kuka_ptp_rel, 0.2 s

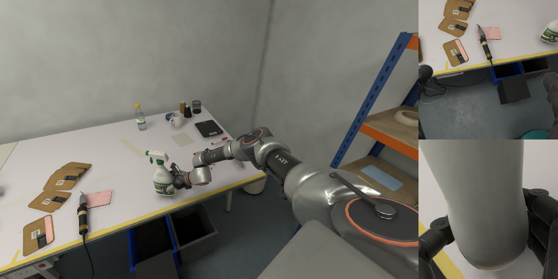R joints 69 35 -115 53 -140 -13 -40, 742 -276 57, 72 45 -53, 53 -85 0, 51, tips 0 -37 144, 23 29 146, 0 32 146, -23 34 146. L joints 55 67 -39 139 66 -71 126, 568 269 493, 67 -38 -64, -50 -86 0, 119, tips 0 69 144, 23 -102 129, 0 -68 146, -23 -102 129. Torso joints 840. Base. Head -39 36. Camera 119 -55 787, 63 -50 -59, -63 -78 0

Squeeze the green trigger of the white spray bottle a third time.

R: PTP_REL {A1 0.00, A2 0.04, A3 0.04, A4 0.08, A5 0.02, A6 0.05, A7 -0.07}
R: GRIP(36.2)
L: PTP_REL {A1 -0.13, A2 0.22, A3 0.09, A4 0.08, A5 0.08, A6 0.16, A7 -0.04}
L: GRIP(118.6)
